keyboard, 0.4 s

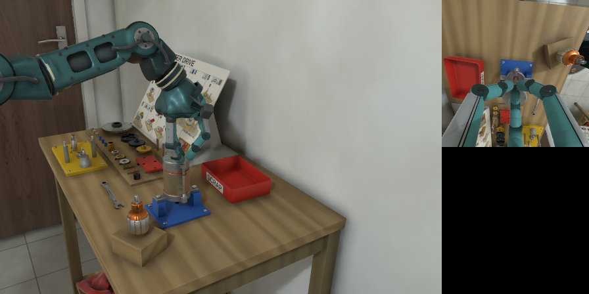R -71 334 749, 3 100 3, -99 4 -13, 8, tips 0 -13 152, 10 6 152, -9 5 152. Base. Camera 494, 1 39 92, 100 -2 0

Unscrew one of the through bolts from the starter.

> r1 w1 i2 e49 j1 z7 index 2 1 1 middle -2 1 1
